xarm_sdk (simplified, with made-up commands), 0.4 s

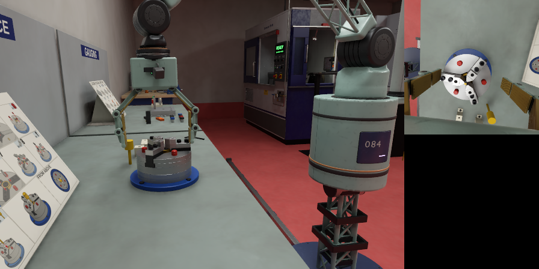R 207 -764 108, -1 1 -100, 2 -100 -1, 176. Camera 978 -755 307, -96 15 -22, 15 99 -1
arm.set_servo_cartesian([206.9, -764.3, 107.6, -179.5, 0.3, 1.0])
arm.set_gripper_position(850)

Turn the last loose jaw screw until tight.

arm.set_servo_cartesian([194.6, -762.1, 107.9, -180.0, 0.0, 0.0])
